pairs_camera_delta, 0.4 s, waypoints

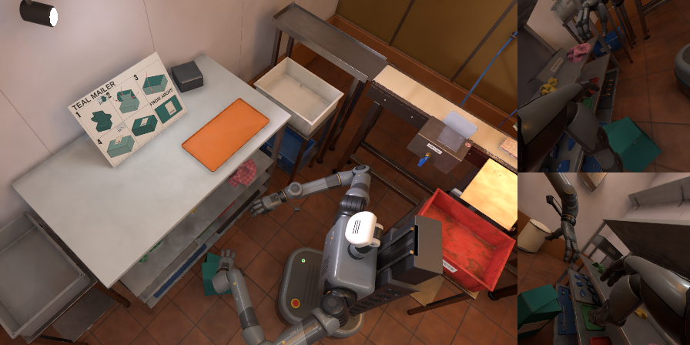R 0 207 1744, -60 57 56, -70 -4 -72, 60, tips 17 8 124, 27 85 125, 6 85 124, -16 86 121. L -145 466 1655, -9 49 87, -9 86 -50, 96, tips 17 37 106, 32 -130 107, 6 -131 107, -21 -131 104. Base. Camera 2156, 9 -49 -87

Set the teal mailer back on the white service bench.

R: position x=-6 y=+37 z=+64 rotation rx=+0.1 ry=+0.0 rz=+0.0 thumb thumb_x=+0 thumb_y=+0 thumb_z=+0 index index_x=+0 index_y=+0 index_z=+0 middle middle_x=+0 middle_y=+0 middle_z=+0 ring ring_x=+0 ring_y=+0 ring_z=+0 | L: position x=-13 y=+35 z=+78 rotation rx=-1.9 ry=+0.4 rz=-0.4 thumb thumb_x=+0 thumb_y=+0 thumb_z=-1 index index_x=+0 index_y=+0 index_z=+0 middle middle_x=+0 middle_y=+0 middle_z=+0 ring ring_x=+0 ring_y=+0 ring_z=+0 | base forward=+0 left=+0 turn_left=+0.0
